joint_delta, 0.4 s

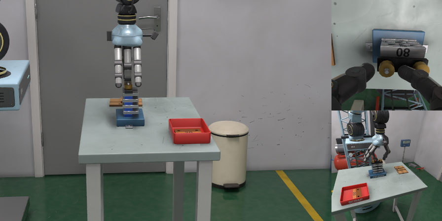R joints -28 13 -12 132 4 36 105, 497 126 143, 0 0 -100, -5 -100 0, 35, tips 0 -31 176, 30 116 164, 0 28 178, -30 112 167. Torso joints 500. Camera 361 -1657 533, 14 95 -27, 99 -14 1

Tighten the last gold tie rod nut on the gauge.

R567497573502474497116499t500501500i500507494m500500499r500512491
